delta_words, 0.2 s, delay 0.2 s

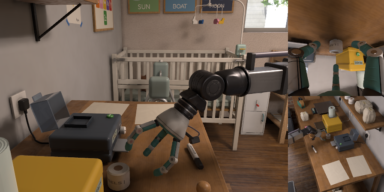R 1 336 544, -65 74 -18, -12 -33 -94, 91, tips 0 -54 147, 46 27 147, -46 27 147. Camera 408, 0 30 96, 100 1 0

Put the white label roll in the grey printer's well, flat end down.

R down 7 open 1t500500500i500500500m500500500
